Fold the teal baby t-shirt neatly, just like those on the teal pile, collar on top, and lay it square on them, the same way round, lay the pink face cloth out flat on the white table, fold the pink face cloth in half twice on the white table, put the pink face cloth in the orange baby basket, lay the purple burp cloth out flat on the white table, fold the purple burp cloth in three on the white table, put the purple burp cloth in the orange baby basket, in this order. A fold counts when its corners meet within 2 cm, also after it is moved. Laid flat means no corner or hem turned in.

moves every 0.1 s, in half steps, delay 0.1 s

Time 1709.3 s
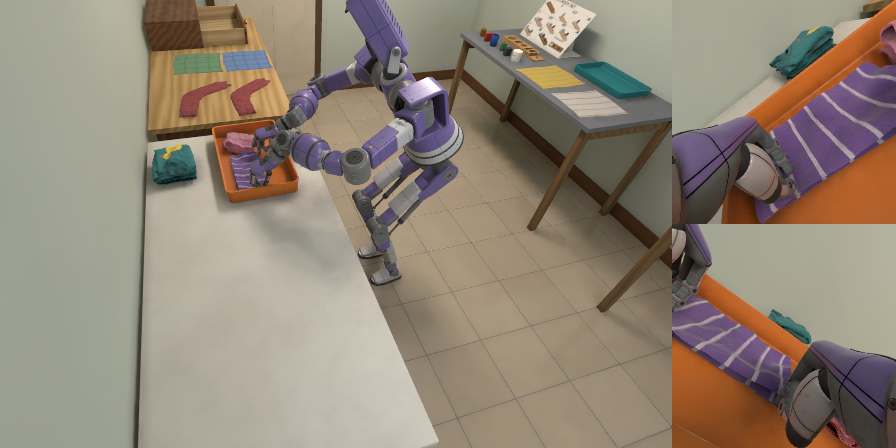C546 R437754599467594490410466473000t521544580i517547624m506544574r490540566e498718683 L447752547500600500596500528006t515463624i521443625m504442625r488442622e533699510

L502502497
L501504498503500499500
R497502501498502499500 L501504498
L502504497
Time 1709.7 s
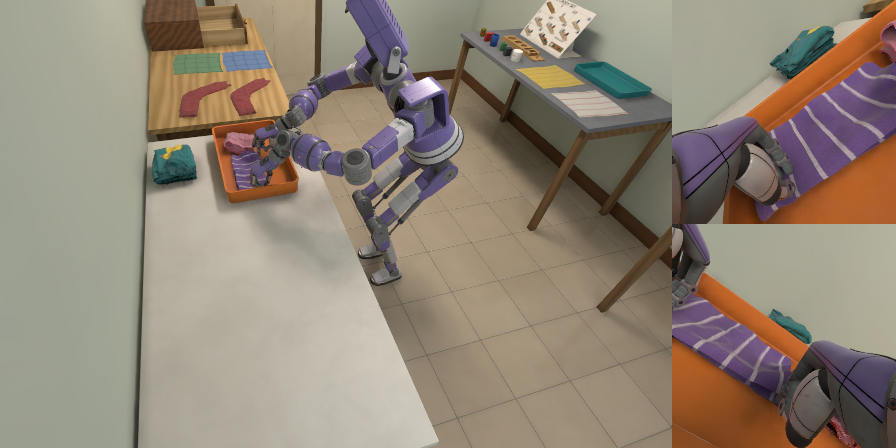C546 R438754599468594491410466473000t521544581i517548625m506544574r490540566e498717683 L447753546500600501596500528007t514464624i521443625m504442625r488442622e533699509

R500502500500500500500
R500502500 Lt500501500m501501500
Lt500501500
Lt500501501
R502498501
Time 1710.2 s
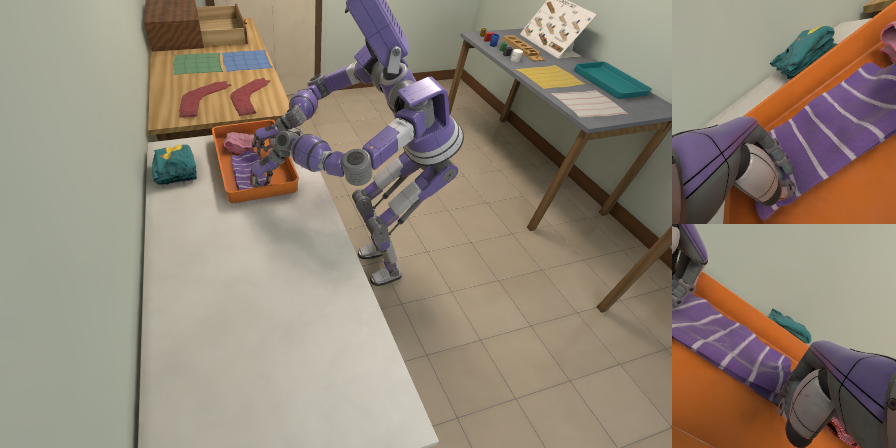C546 R437754599468594490410466473000t521544581i517548625m506544574r490540566e498717683 L448753546500600501596500528006t514464624i521443625m504443625r488442622e534699509

R506492502i500501500 Lt500501501
R506486502 Li499500500
R504478501i500499500
R503472499501500496500i500502501 Lm499500500
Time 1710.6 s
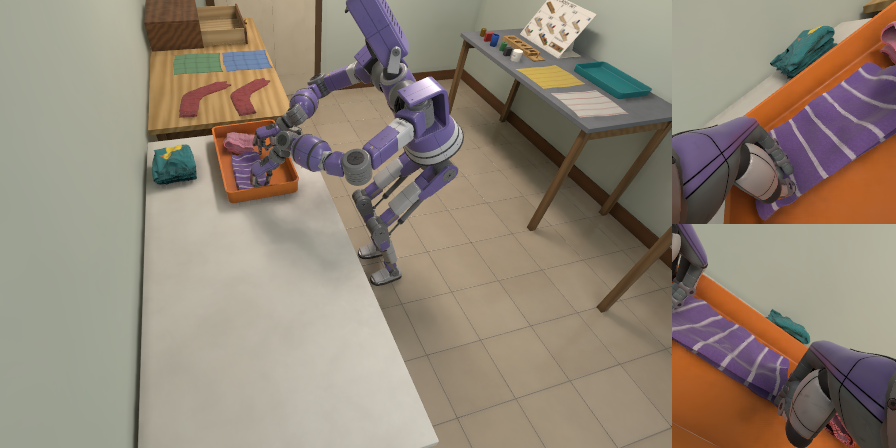C546 R439752599468594490410466474000t521544580i517547624m506544574r490540566e498717683 L448752546500600501596500528006t515464625i521443625m505443625r488442622e534699509

R498470499503500492500i500501500
R497472498504500491500
R497478498504500491500
R497486498503500492500
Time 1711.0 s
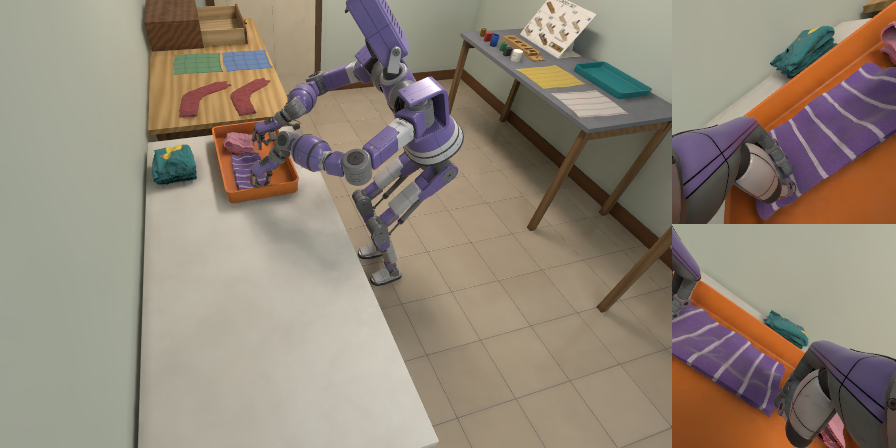C546 R439746599473596492408472473000t521544580i518546624m506544574r490540566e496714683 L448752546500600501596500528006t515464625i520443625m504443625r488442622e534699509

R497494501501500496500 Lt500502500i501500501
hold
R500500500
L502504501t500501500
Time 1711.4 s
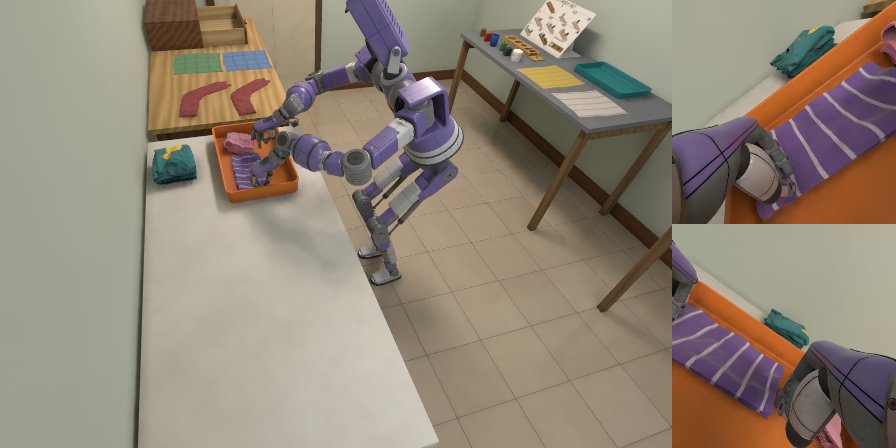C546 R438745599476597493407474473000t521544580i518546624m506544574r490540566e495713682 L448752546500600501596500528006t515464624i521443626m504443625r488442622e534699509

R498498499501500498500 L502502501t500501500i500499500
R493492500502498497500 L501496503498498499500
R484484502503498492500 L501488503
R479476503502496489500 L499480502
R476472504503496488500 L500474500t500499500
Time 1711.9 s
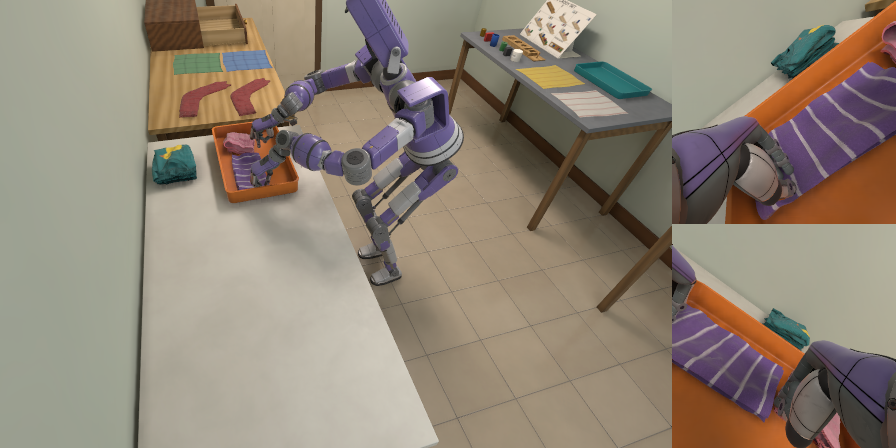C546 R437743599478597494407477472000t521544580i518546624m506544574r490540566e494712681 L448752546500600500596500529007t515465624i521442626m504443625r488442622e533699509

R475468505504494486500 L500468500
R474468507506494487500 L498466499
R474468507505496489500e482468491 L499464497500502500500
R476470508502496489500 L501460496
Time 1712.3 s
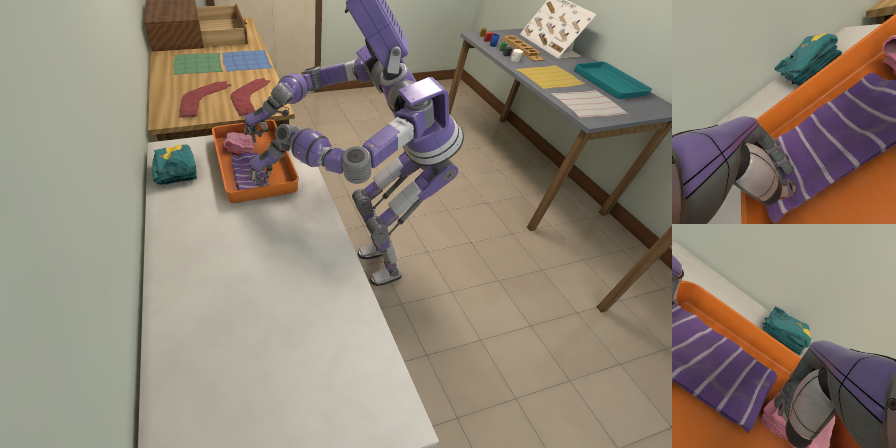C546 R432737601488599496406487468000t521544580i518546624m506544574r490540566e491706679 L448745546500600500596500529006t515464624i521442626m504443625r488442622e533696509

R478472507502496489500 L500458493500504500500
R477474509504496491500 L499456490500506500500
R478474507505496492500 L499456487500506500500
R480478509504496493500 L500454486500506500500e505472489
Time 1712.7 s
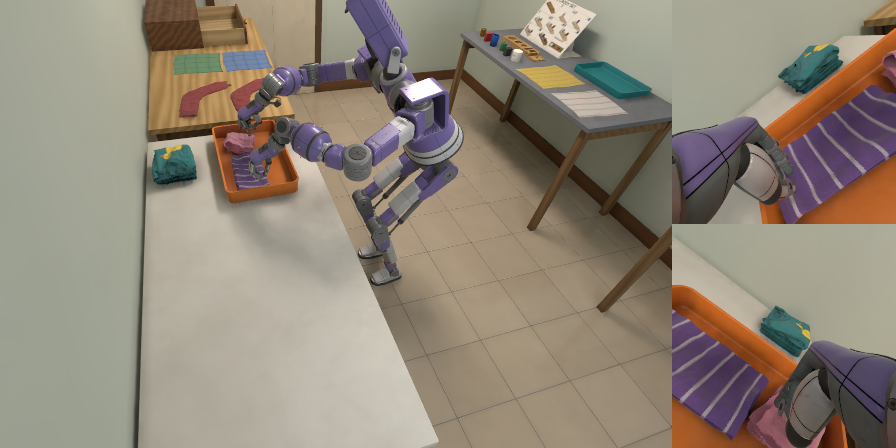C546 R428731602495600498406495465000t521544580i518546624m506544574r490540566e488701677 L448737545500600500597500526006t515464624i521442626m504443625r488442622e533692507

R484482506501496496500 L500460486500506500500e505472489
R488486507499496497500 L500466488500506500500
R492492505501498498500 L501476491500506500500
R493494503 L499482494
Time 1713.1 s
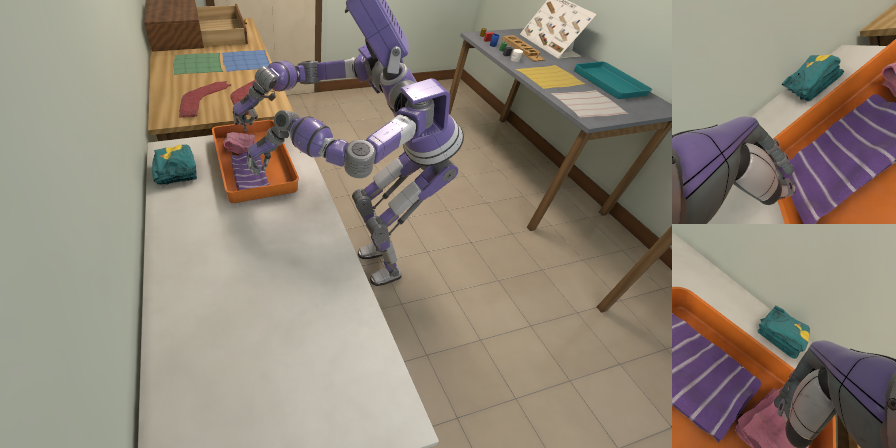C546 R424727604499600499408499462000t521544580i518546624m506544574r490540566e486698675 L448728542500600500598500522006t515464624i521442626m504443625r488442622e534687505

hold
L500498500
hold
hold
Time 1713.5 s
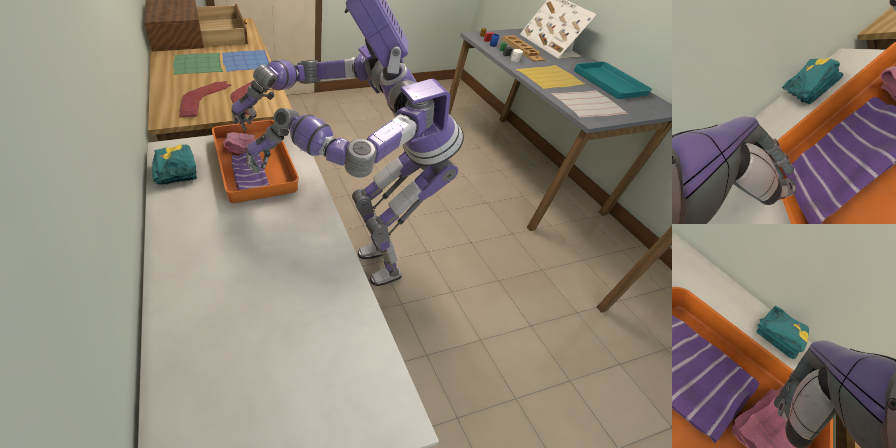C546 R424726604500600500408500462000t521544580i518546624m506544574r490540566e486697675 L448726541500600500598500520006t515464624i521442626m504443625r488442622e535686504

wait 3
R503506499
R504512498498502503500
R505520496498502506500
R506526494496504509500
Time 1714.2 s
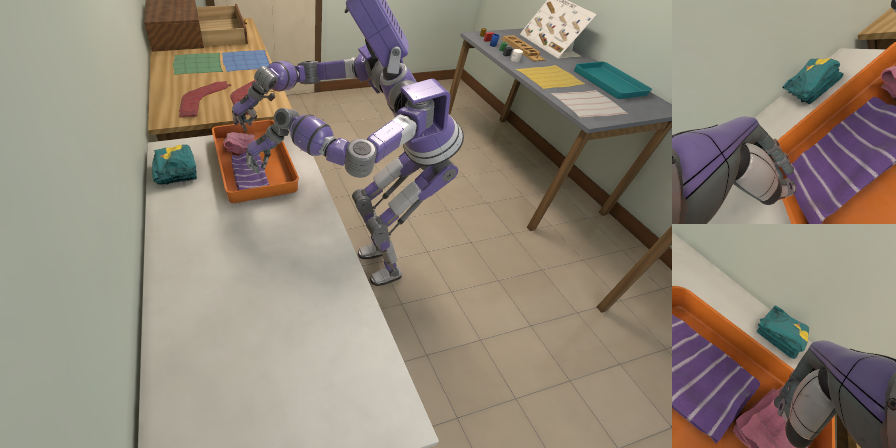C546 R424728604498600499407498463000t521544580i518546624m506544574r490540566e486698675 L448726541500600500598500520006t515464624i521442626m504443625r488442622e535686504

R510532492495504511500
R510536492494506513500
R510538492494506513500
R510538492496506514500
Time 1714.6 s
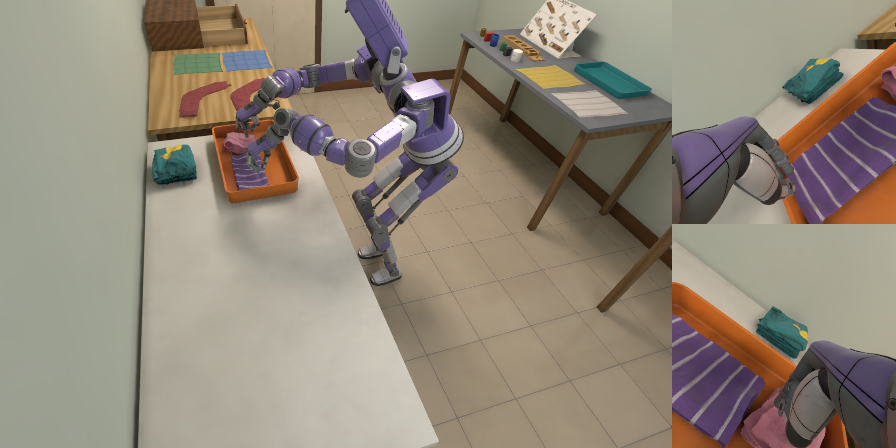C546 R425734602490599496407489466000t521544580i518546624m506544574r490540566e489703678 L448726541500600500598500520006t515464624i521442626m504443625r488442622e535686504

R509540494496506514500
R509540494495506516500
R508538495495504516500e516524508
R508538495496504514500e515522507
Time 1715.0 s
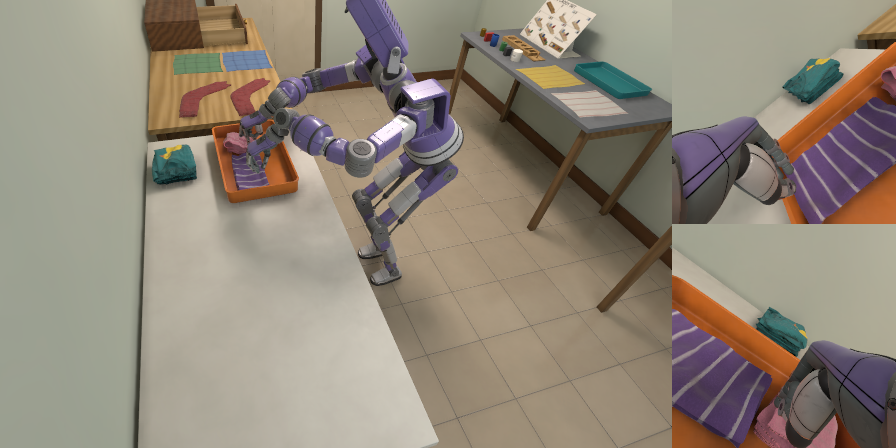C546 R427742601479598493407478471000t521544580i518546624m506544574r490540566e492709679 L448726541500600500598500520006t515464624i521442626m504443625r488442622e535686504

R505536496
R502532497
R500524500
R499516502
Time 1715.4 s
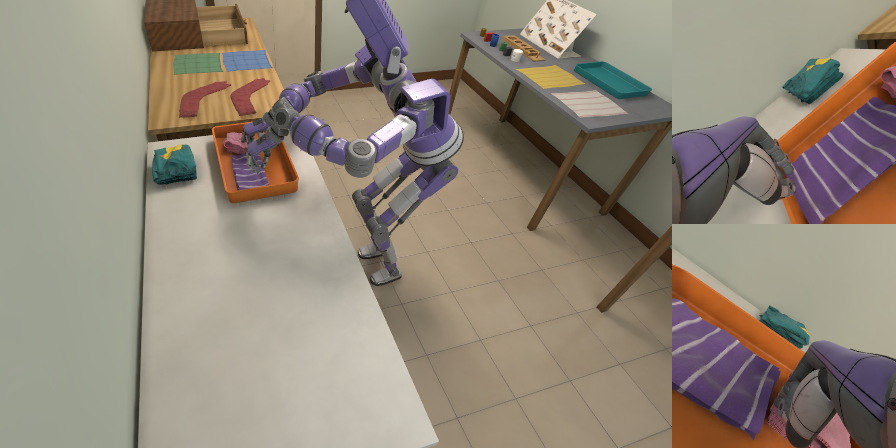C546 R428749600474596492408473472000t521544580i518546624m506544574r490540566e494713680 L448726541500600500598500520006t515464624i521442626m504443625r488442622e535686504

R500508500
hold
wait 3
R502500501
hold
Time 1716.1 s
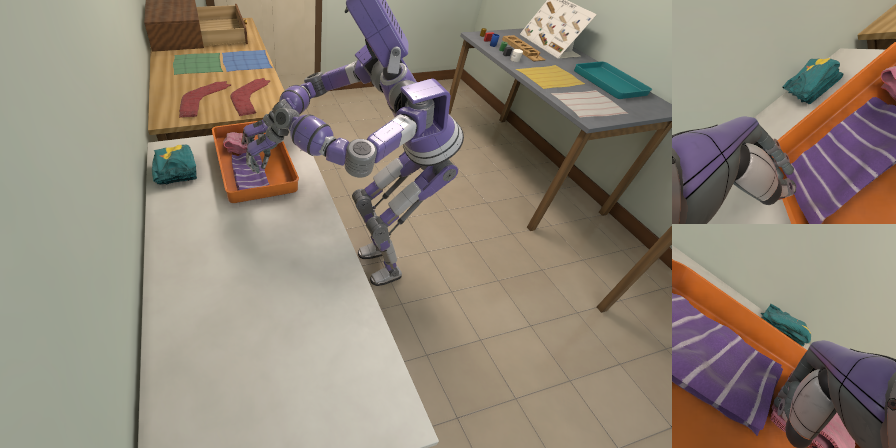C546 R428751600474596492408473472000t521544580i518546624m506544574r490540566e495714680 L448726541500600500598500520006t515464624i521442626m504443625r488442622e535686504

R503500502499502502500
R503500502
R505502503
R505500503
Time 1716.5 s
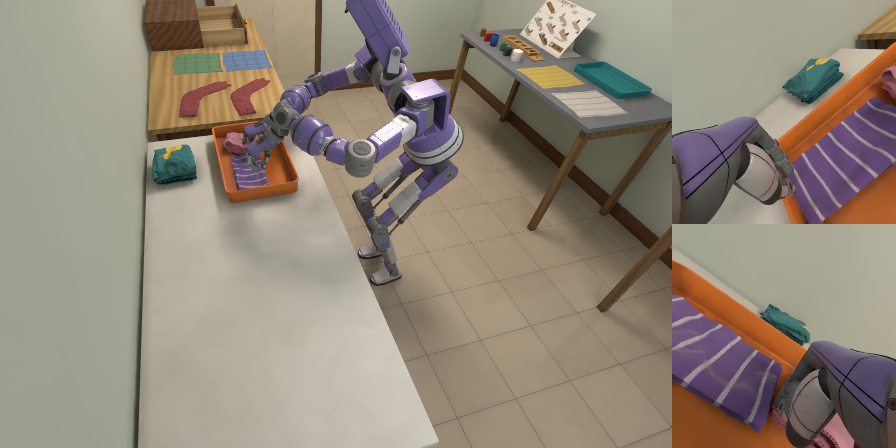C546 R428751600474596492408473473000t521544580i518546624m506544574r490540566e495714680 L448726541500600500598500520006t515464624i521442626m504443625r488442622e535686504

R506500502
R506500502502500501500
hold
Ri499503501
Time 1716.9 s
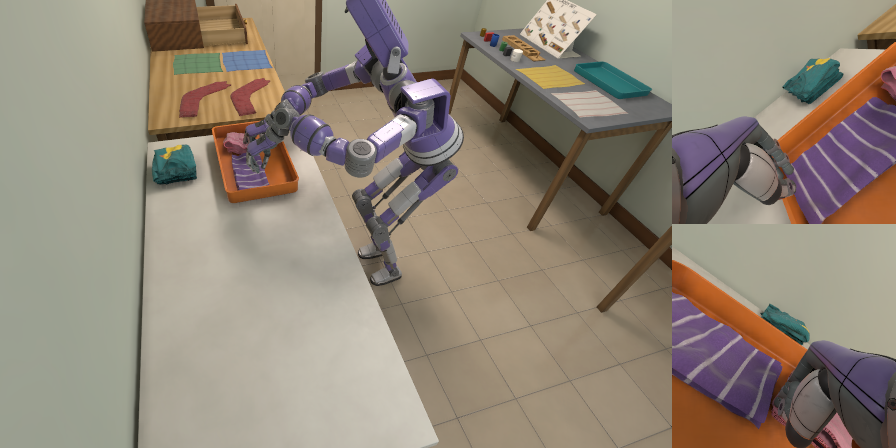C546 R429751601473596492408472473000t521544580i518546624m506544574r490540566e496715681 L448726541500600500598500520006t515464624i521442626m504443625r488442622e535686504

hold
Ri499503501
Ri499503501
Ri499503501
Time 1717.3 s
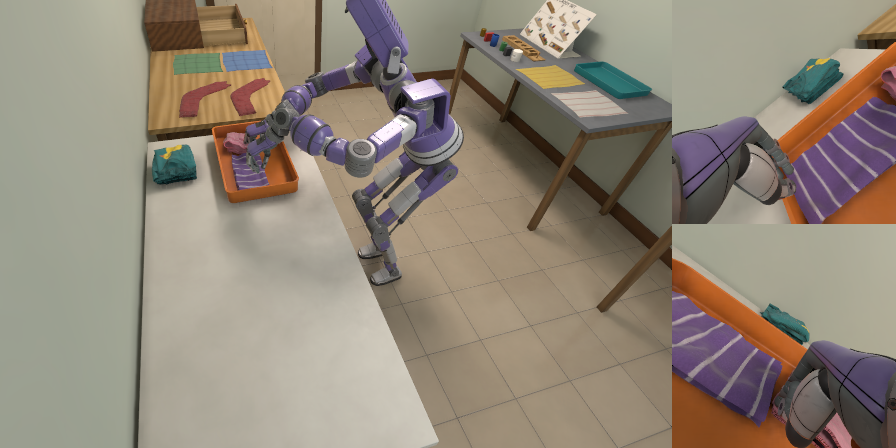C546 R429751601473596493408472473000t521544581i517547624m506544574r490540566e496715681 L448726541500600500598500520006t515464624i521442626m504443625r488442622e535686504

R500500500
hold
R502498501
R502492501
R502486501
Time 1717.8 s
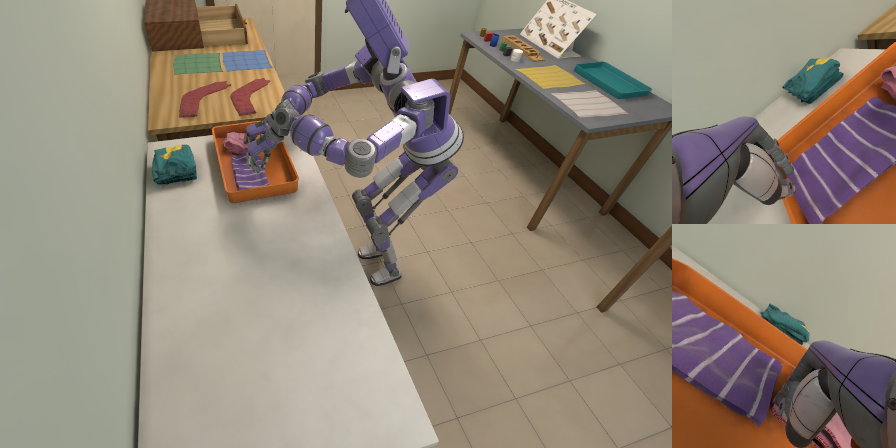C546 R430751601473596493408472473000t521544581i517549625m506544574r490540566e496715681 L448726541500600500598500520006t515464624i521442626m504443625r488442622e535686504

R502482501i500499500
R502482501i500498499
R501482503
R501484503498500499500
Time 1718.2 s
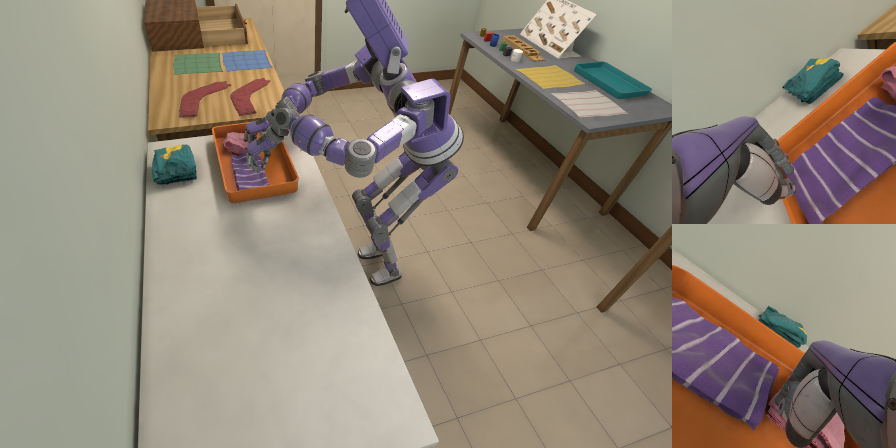C546 R430748601473596492408472473000t521544581i517548625m506544574r490540566e495713681 L448726541500600500598500520006t515464624i521442626m504443625r488442622e535686504

R500488500i500499500
R500496500i500498500
Ri500499500
Ri500501500
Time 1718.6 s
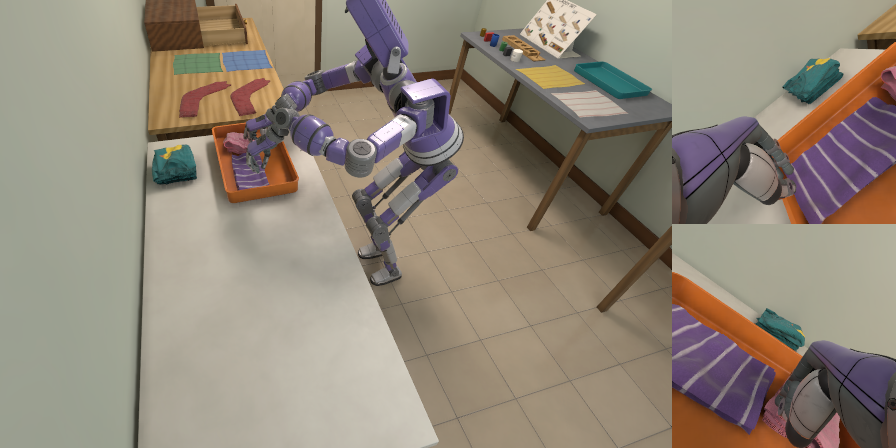C546 R430745601474596492408472473000t521544581i517547624m506544574r490540566e495713682 L448726541500600500598500520006t515464624i521442626m504443625r488442622e535686504

hold
hold
R501500503
R498500506i500502501
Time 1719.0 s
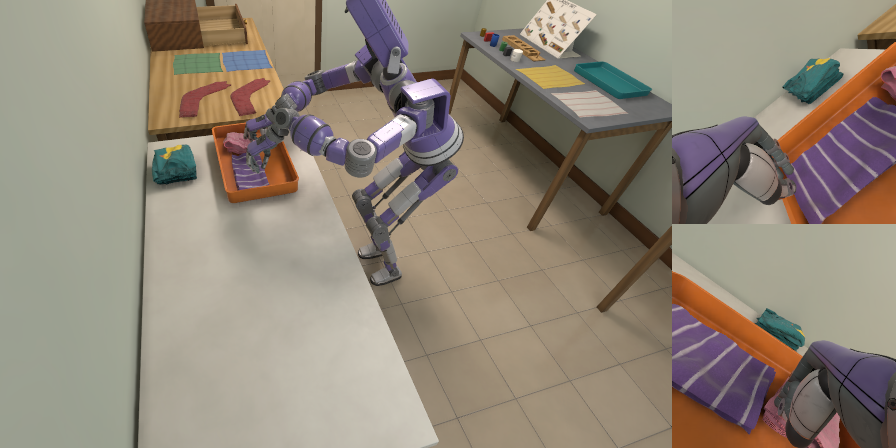C546 R430745601474596492408472473000t521544580i518546624m506544574r490540566e495713682 L448726541500600500598500520006t515464624i521442626m504443625r488442622e535686504

R497502508502500501500
R499504509
R501508506
R502510501
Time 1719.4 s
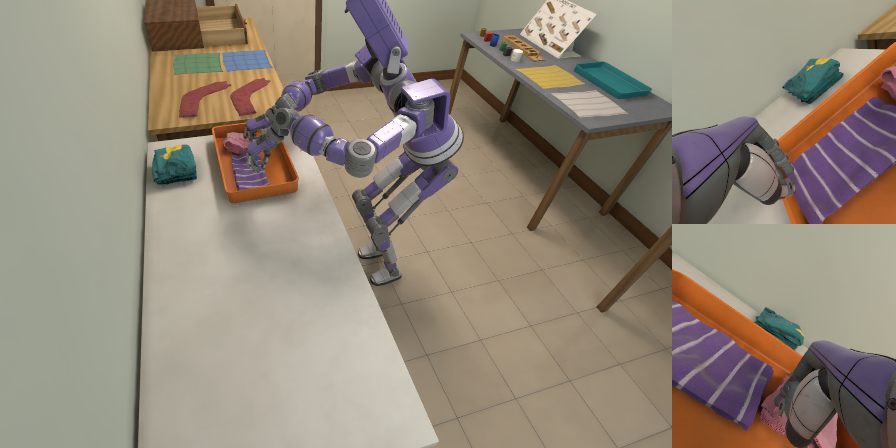C546 R430746603473596493408472473000t521544581i518548625m506544574r490540566e495713683 L448726541500600500598500520006t515464624i521442626m504443625r488442622e535686504

R499512497
R499512497
R501514498
R500514500e501500503
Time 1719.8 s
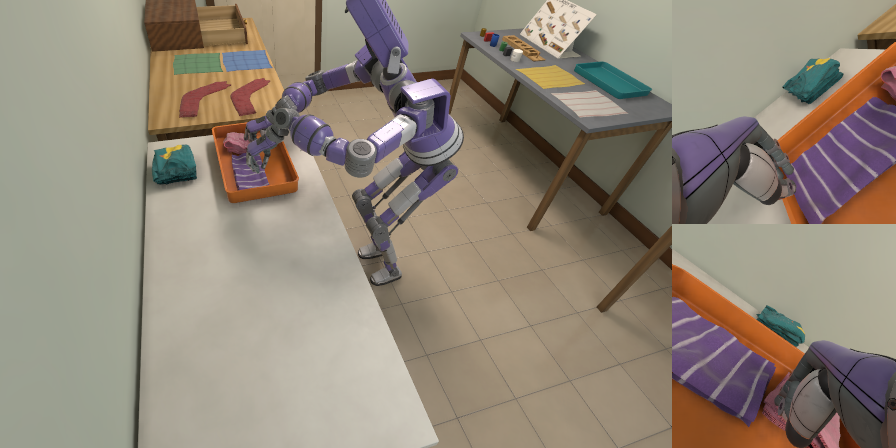C546 R430748603473596493408472473000t521544581i518548625m506544574r490540566e496714683 L448726541500600500598500520006t515464624i521442626m504443625r488442622e535686504

R498512499
R498508499
hold
Ri499500500
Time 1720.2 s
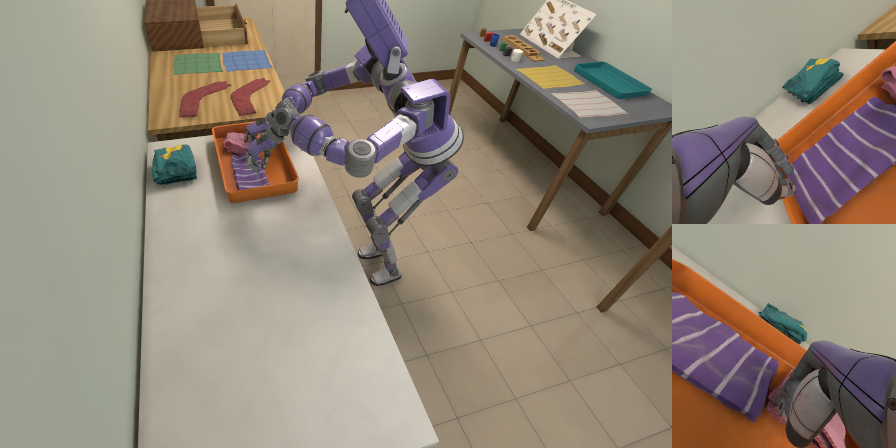C546 R430750603473596493408472473000t521544581i518548625m506544574r490540566e496714683 L448726541500600500598500520006t515464624i521442626m504443625r488442622e535687504

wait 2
R500502500
R500504500
R500506500
R499506502
hold
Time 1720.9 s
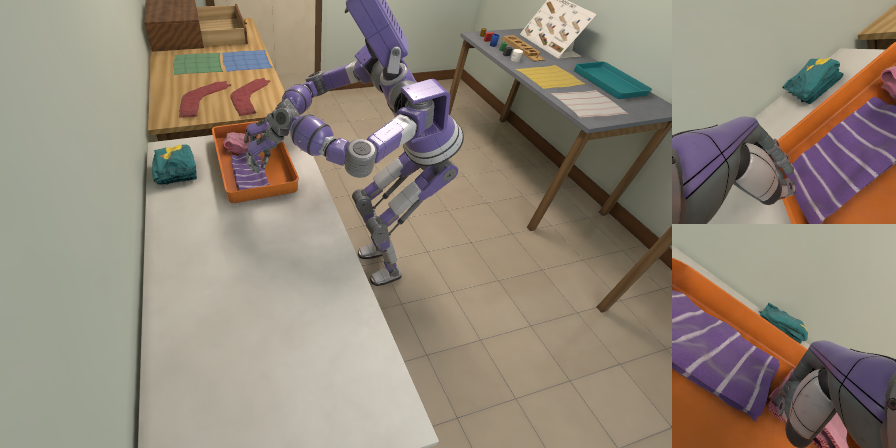C546 R430751603473596492408472473000t521544581i517548625m506544574r490540566e496714683 L448726541500600500598500520006t515464624i521442626m504443625r488442622e535687504

R502506501
R502506501
hold
R499506502
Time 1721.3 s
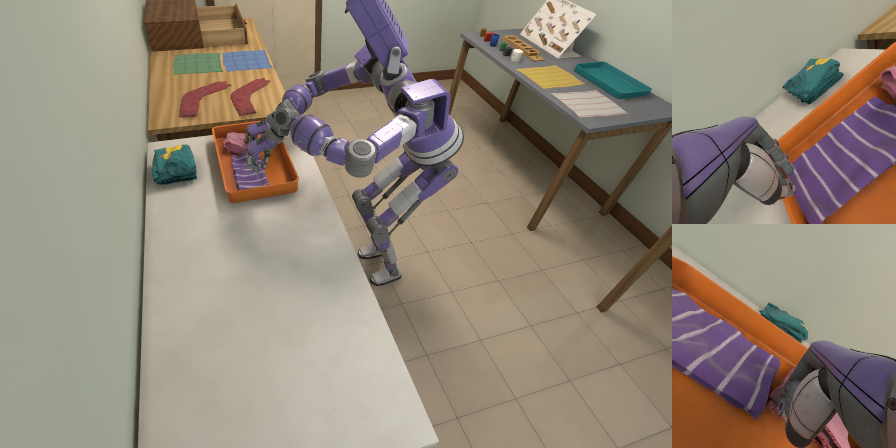C546 R430751603473596492408472473000t521544581i517548625m506544574r490540566e496714683 L448726541500600500598500520006t515464624i521442626m504443625r488442622e535687504

hold
R500508500
hold
hold
hold
R501508503
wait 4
R500510500
hold
hold
R500494500
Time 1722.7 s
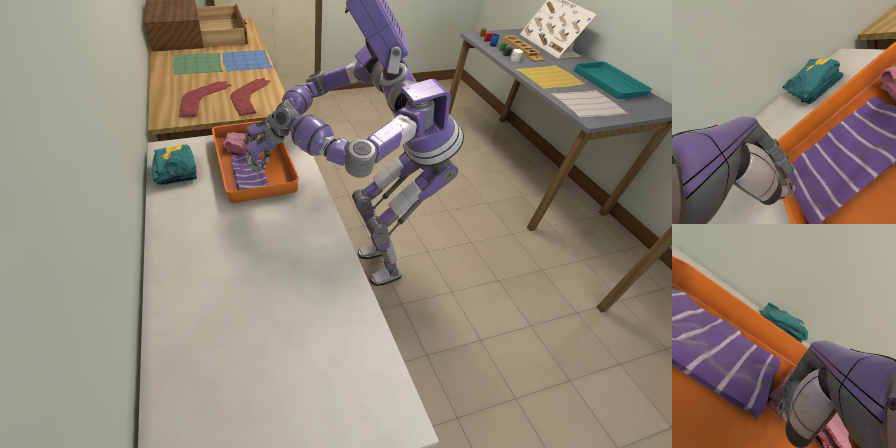C546 R430752603473596492408472473000t521544581i517548625m506544574r490540566e496715683 L448726541500600500598500520006t515464624i521442626m504443625r488442622e535687504

R499486502
R499478502
R499472502
R498462499499498497500
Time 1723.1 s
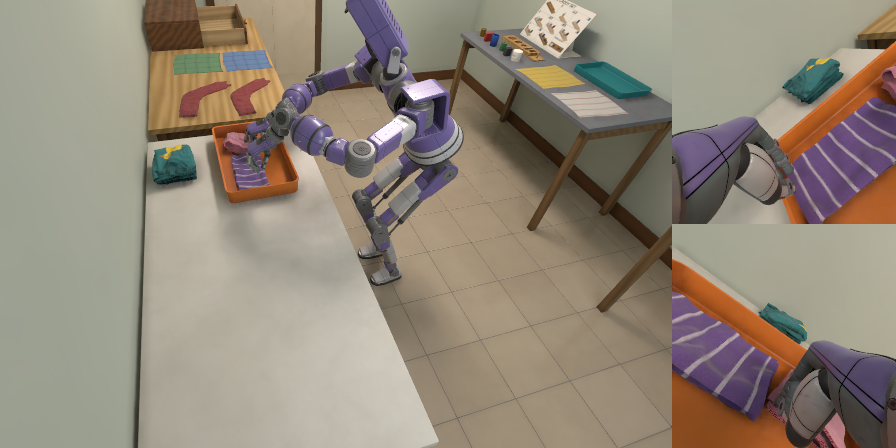C546 R430749603473596492408472473000t521544581i517548625m506544574r490540566e496714683 L448726541500600500598500520006t515464624i521442626m504443625r488442622e535687504

R498460499502498494500
R493458500503496492500
R489460502503494488500
R483460504505494484500
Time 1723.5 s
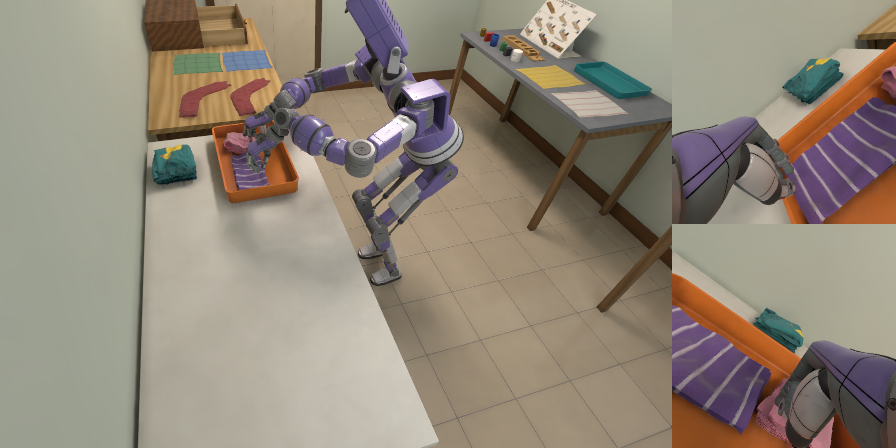C546 R429742603477597493407476471000t521544581i517548625m506544574r490540566e494710683 L448726541500600500598500520006t515464624i521442626m504443625r488442622e535686504

R479460503506492483500
R480464501506492483500
R481468504506492483500e479464481
R484476502505492484500
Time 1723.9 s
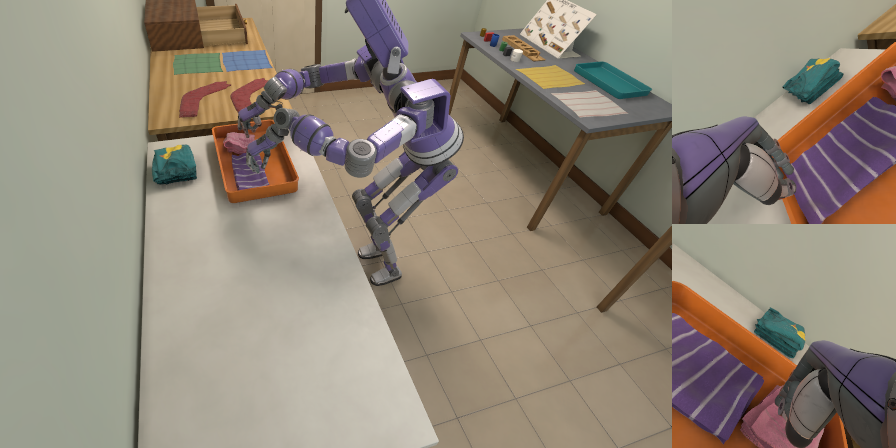C546 R426734604488599496407488466000t521544581i517548625m506544574r490540566e490704680 L448726541500600500598500520006t515464624i521442626m504443625r488442622e535686504

R489484502503494488500
R494492501
R497498501501500498500
hold
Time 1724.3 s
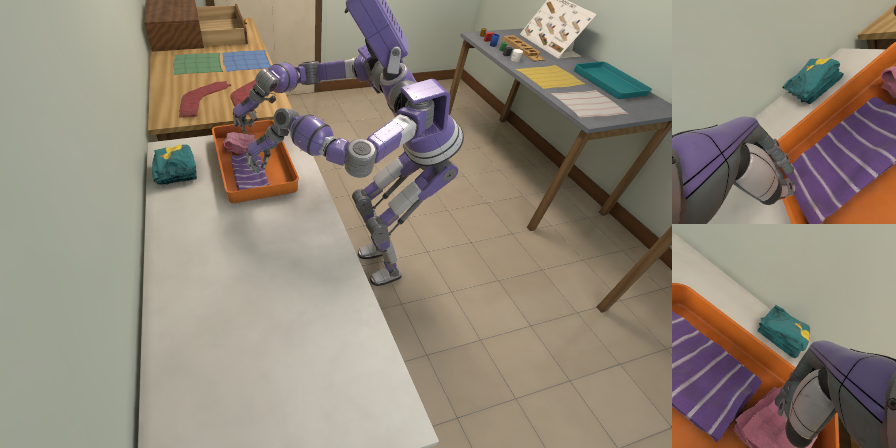C546 R424730604497600498408497462000t521544581i517548625m506544574r490540566e487699677 L448726541500600500598500520006t515464624i521442626m504443625r488442622e535686504

hold
hold
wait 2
R506496499500496500500 L503498495500502500500
R512492496501492498500 L508494491500506500500
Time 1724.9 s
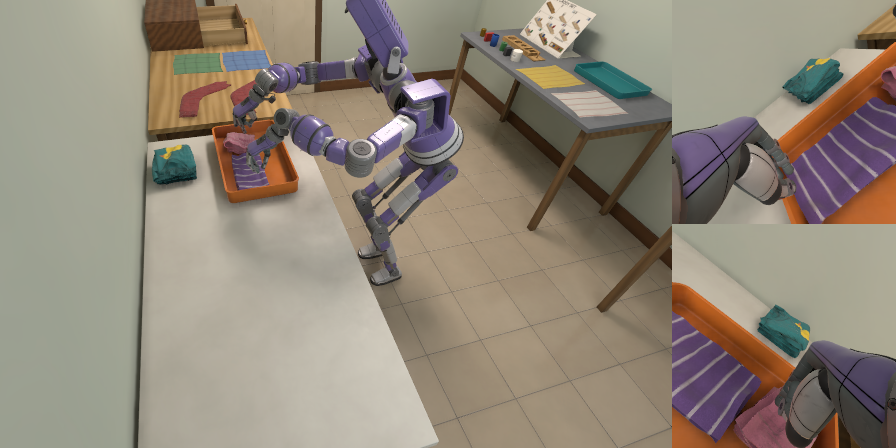C546 R424730604497600499408497462000t521544581i517548625m506544574r490540566e487699677 L448726541500600500598500520006t515464624i521442626m504443625r488442622e535686504

R518488490502486497500 L516490487500510500500
R526484486502480497500 L523486484500514500500
R532480480502476497500 L526484479500516500500
R536478481503474495500 L529482478500518500500
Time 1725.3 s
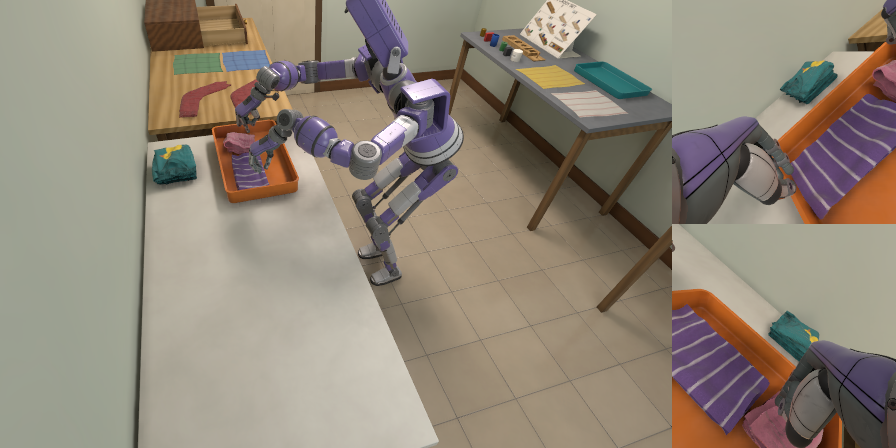C546 R428727602499600500413499451000t521544581i517548625m506544574r490540566e487698677 L451724538500600500599500512006t515464624i521442626m504443625r488442622e538686501

R537480479503472495500 L529484478501520498500
R537480479503472495500 L528484480501520498500
R537484479503474495500 L526486481500520500500
R537486479503474495500 L525488483500520500500
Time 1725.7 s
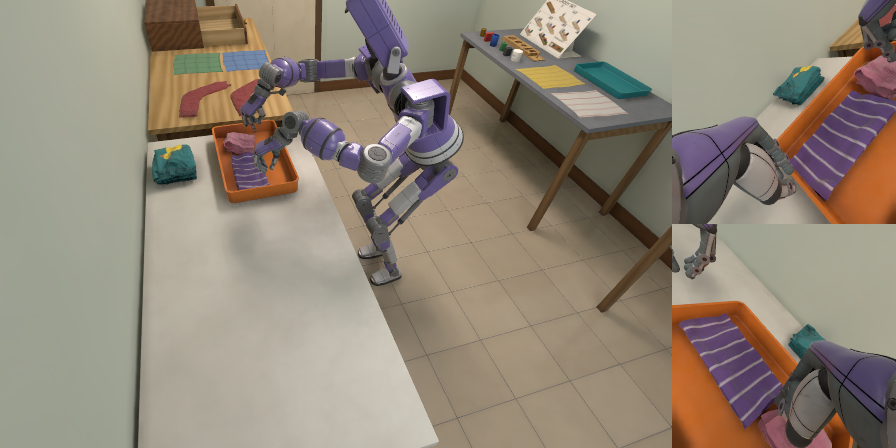C546 R436723598502600502424503435000t521544581i517548625m506544574r490540566e486697677 L457720534500600500600500498006t515464624i521442626m504443625r488442622e545685496

R536492478503472495500 L524492485500518500500
R537494476503472495500 L523492486500518500500
R539498477505472496500 L524496489500520500500
R539500477504472498500 L523496491501520498500
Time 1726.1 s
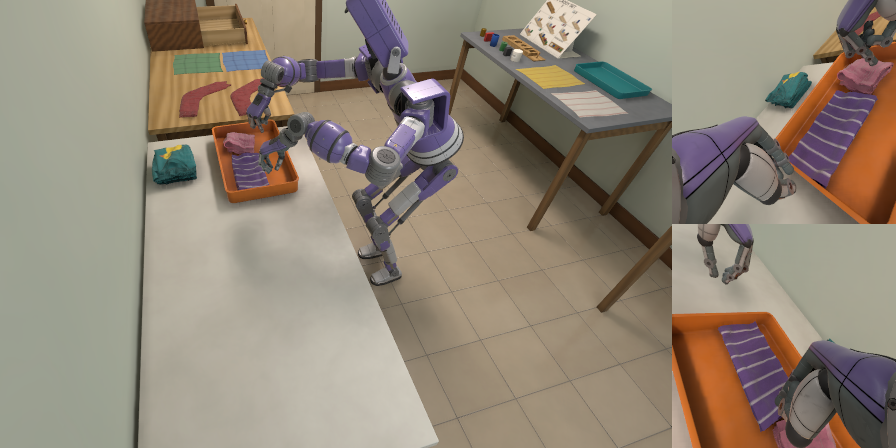C546 R444721593504600506438507422000t521544581i517548625m506544574r490540566e485696675 L462718531499600500599501485006t515464624i521442626m504443625r488442622e551684492

R537500476504472498500 L522498493501518498500
R537500476504474498500e494492487 L522496493500518500500
R537500476505474496500 L520498494500518500500
R538500475505472496500 L520498494500518500500
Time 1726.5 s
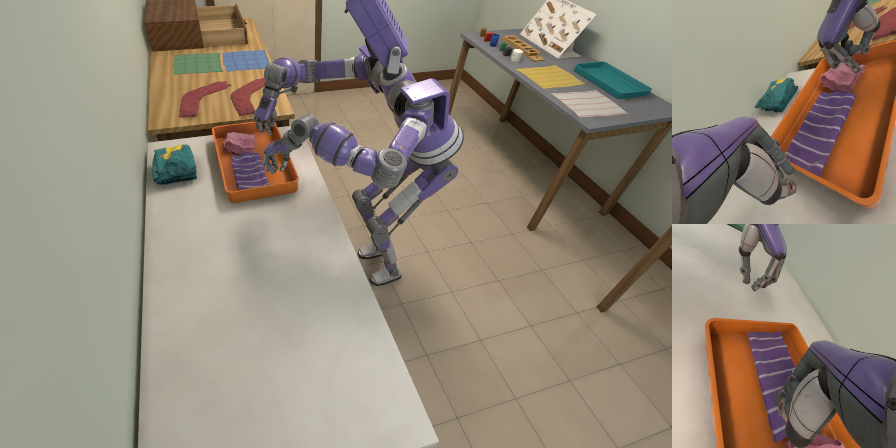C546 R452721589504599510455511412000t521544581i517548625m506544574r490540566e484695672 L467718529500600500596500471006t515464624i521442626m504443625r488442622e555684490

R538500475504472498500 L519498493501520498500
R537500476504472498500 L519498493501520498500
R538500475504472498500 L519498496500518500500
R538500475504474498500 L520500499500518500500e513496494
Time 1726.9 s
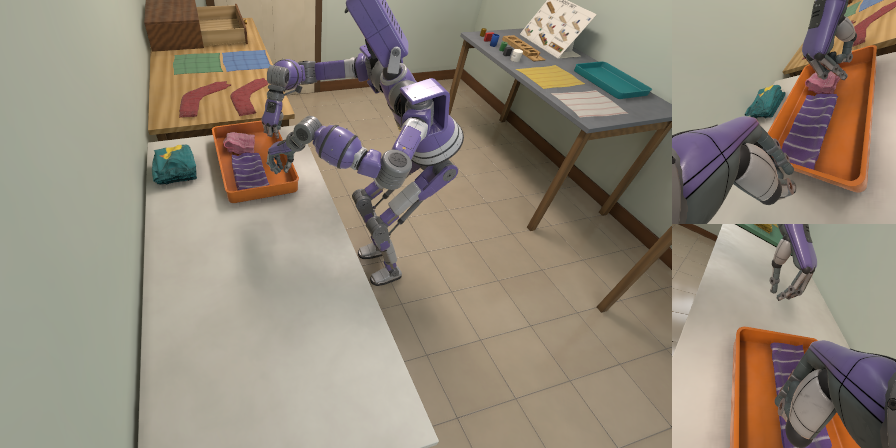C546 R460721584504599514474514404000t521544581i517548625m506544574r490540566e483695668 L471717528500600500591500458006t515464624i521442626m504443625r488442622e559684489

R534500477503476499500 L516500498500516500500e513494494
R529500481503478499500 L513500499500514500500
R521500485503484499500 L509500501500512500500
R514500490503490499500 L506500502501508498500
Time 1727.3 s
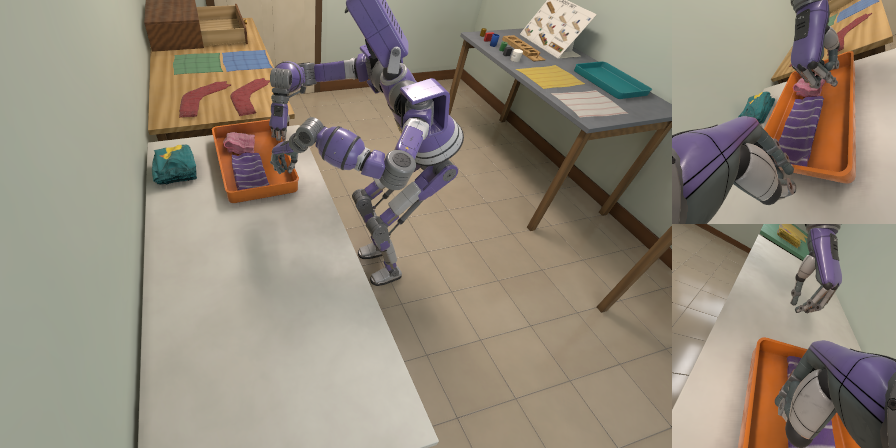C546 R467721579501599517490517402000t521544581i517548625m506544574r490540566e482695663 L474717528500600500586500448006t515464624i521442626m504443625r488442622e561684488

R509500494
R504500498500498500500
hold
hold
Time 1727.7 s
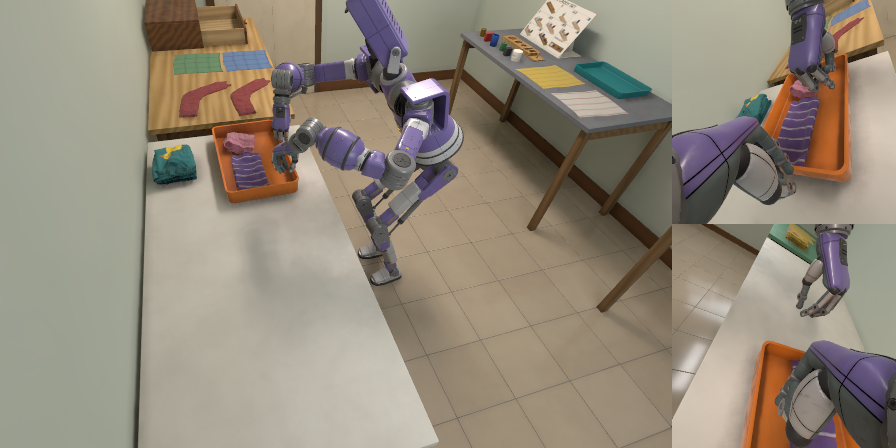C546 R468721578501598518494518402000t521544581i517548625m506544574r490540566e482695661 L475717528500600500584500446006t515464624i521442626m504443625r488442622e561684487

hold
Rt500500507i499509502m500500504r500500501
Rt498491529i499528505m499503521r500498513
Rt496467542i500544502m498525542r499511539
Rt495449534i502547499m498548544r498547553
Rt496455515i502533495m499557528r498565540
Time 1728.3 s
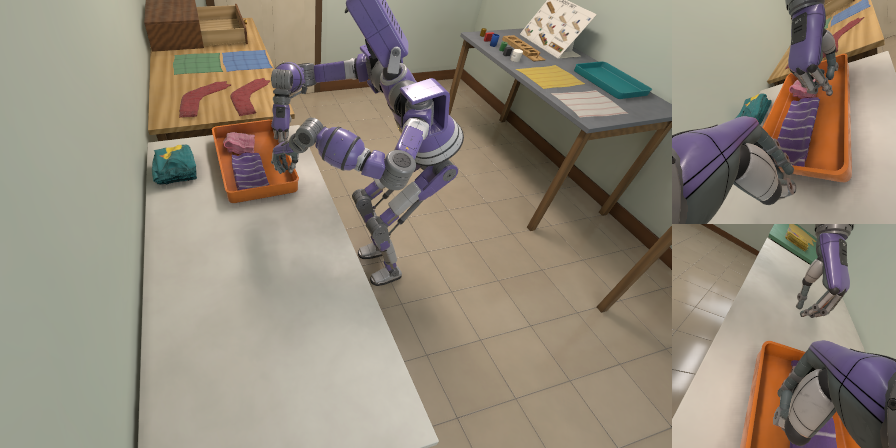C546 R468721578501598517494517402008t519536609i516571629m505547597r490538583e482695661 L475717528500600500584500446006t515464624i521442626m504443625r488442622e561684488

Rt498472501i504520496r499548516
Rt499488498m500520501r500523500
Rr500511498
hold
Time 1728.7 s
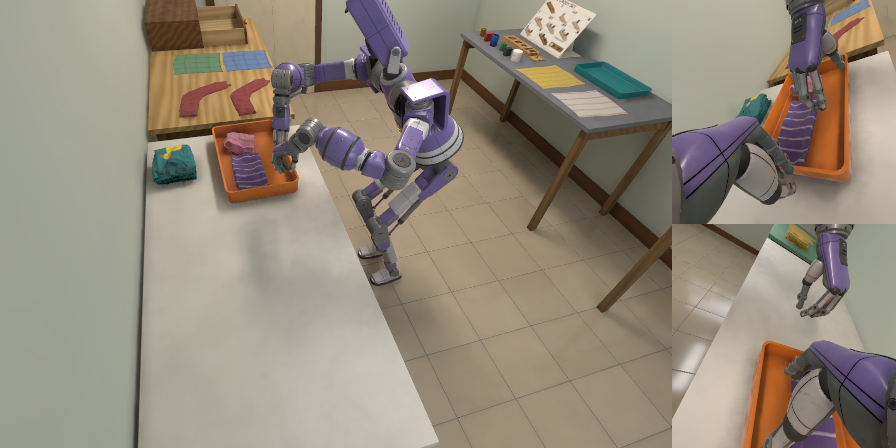C546 R468721578501598517494517402096t515489623i520602625m504604625r488599623e482695661 L475717528500600500584500446006t515464624i521442626m504443625r488442622e561684488

Rt501506502i501504499m500493500r500495500
Rt503513502i501498501m500485501r499486503
Rt504524503i501486504m499485501r498485502
Rt503521502m500486500r499486501
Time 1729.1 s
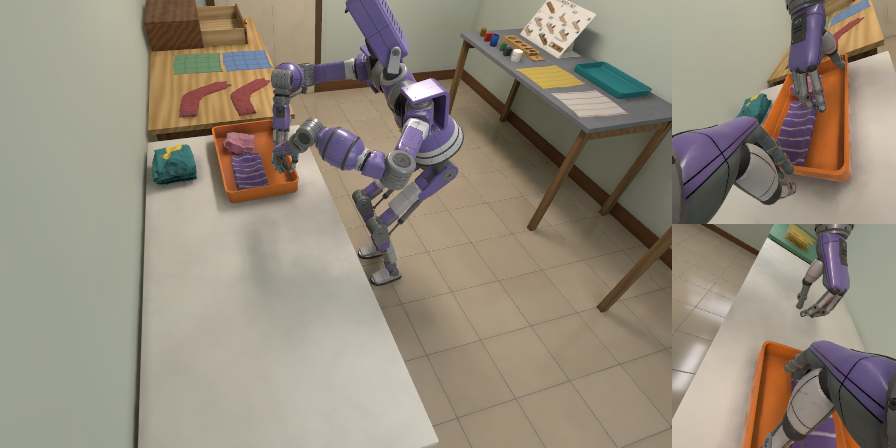C546 R468721578501598517494517402093t516494625i521605624m504599626r488598623e482695661 L475717528500600500584500446006t515464624i521442626m504443625r488442622e561684488

Rt503521500i500485503m500487500r500486500
Rt502515498m500488500r501486499
Rm500489500r501486499
Ri500502500m500489499r501488498
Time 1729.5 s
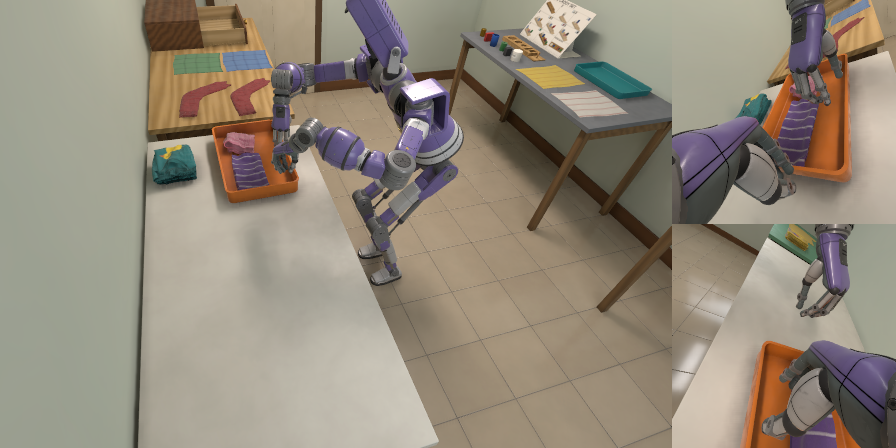C546 R468721578501598517494517402048t520520626i522585629m504581626r487580624e482695661 L475717528500600500584500446006t515464624i521442626m504443625r488442622e561684488

Rm501489499
Ri500502500
hold
Ri500499500m500499500
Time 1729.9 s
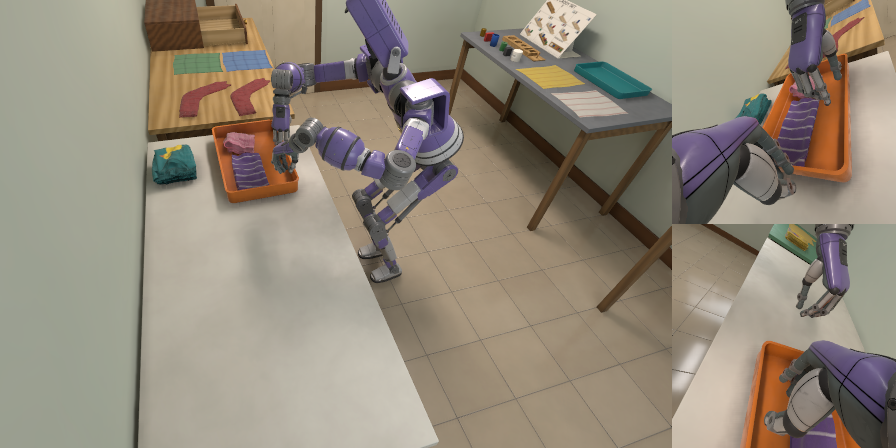C546 R468721578501598517494517402038t520524624i522587629m504568625r488568622e482695661 L475717528500600500584500446006t515464624i521442626m504443625r488442622e561684488

hold
Ri500499500
Ri500497500 B503497500
Ri500496500 B508491499
B514483498
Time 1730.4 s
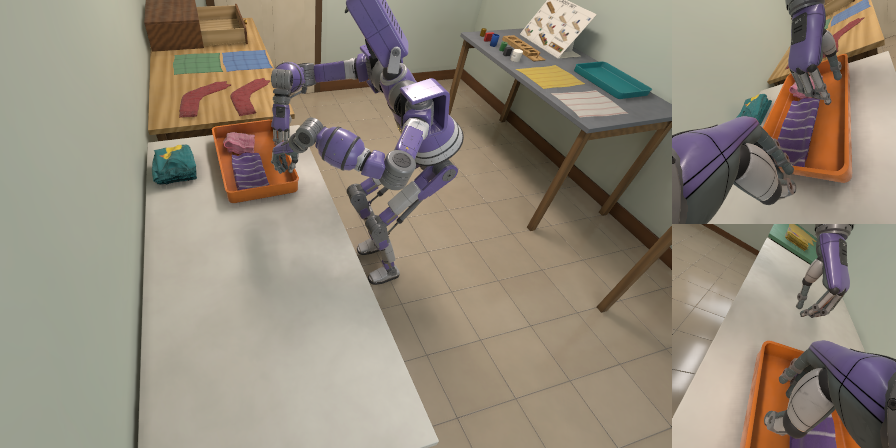C546 R468721578501598518494518402036t520524624i522583629m504567625r488568622e482695661 L474717528500600500584500446006t515464624i521442626m504443625r488442622e561684488

Ri500496500 B520477498
Ri500496500 B524472498
B528468497
L500500500 B531465496
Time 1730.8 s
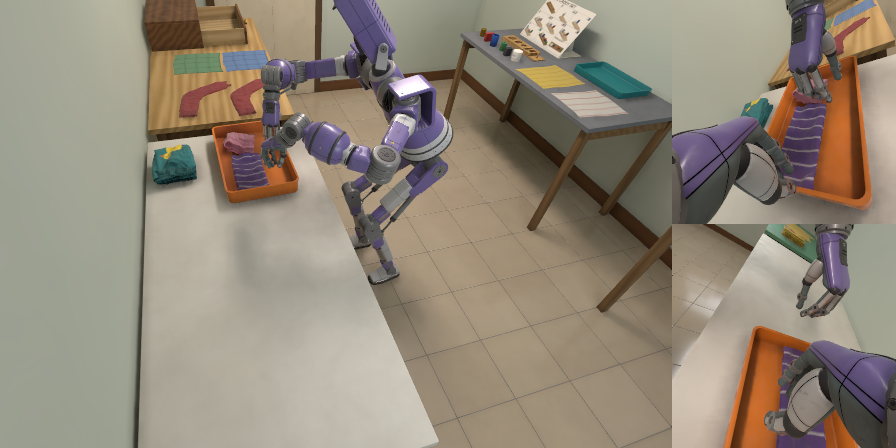C546 R456721586501598518493518402034t520524624i522578629m504567625r488568622e472695668 L462717536500600500584500446006t515464624i521442626m504443625r488442622e551684494

Ri500499499 B531464496
Ri500499499 B531464497
Ri500498499 B530466497
Ri500495499 B528469497
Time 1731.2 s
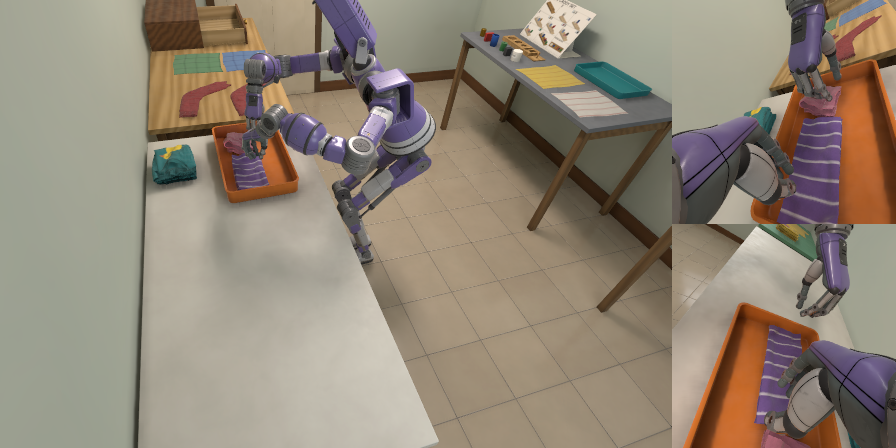C546 R438721598501598517492517402033t520524624i522577628m504567625r488568622e456695679 L444717548500600500584500445006t515464624i521442626m504443625r488442622e532684504

R501500498i500494499 B525472497
Ri500495499 B520477498
Ri500496499 B514483498
Ri500497499 B509490499
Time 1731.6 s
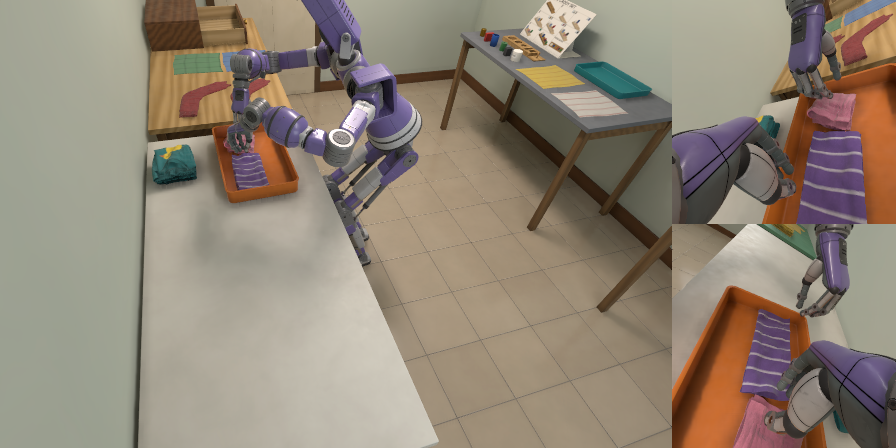C546 R425721607501598517491517402030t520524624i521570627m504567625r488568622e443695688 L431718556501600500583500444006t515464624i521442626m504443625r488442622e518684513

hold
hold
hold
hold
